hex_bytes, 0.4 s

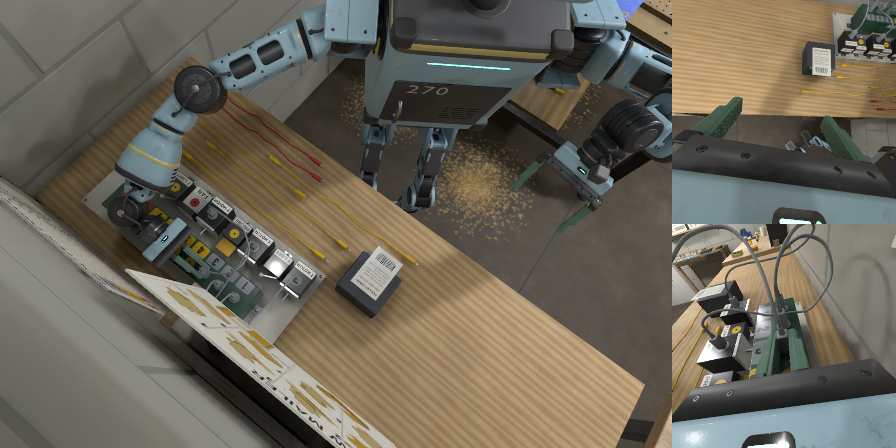R -237 1035 238, 75 33 -58, -61 -1 -79, 14. L 469 810 331, -43 81 -40, -68 1 73, 110. Base. Camera 1140, 7 94 33, 100 -7 0

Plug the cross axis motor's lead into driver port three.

8878087D07FE80C80DBF0800800800800800800000800800800
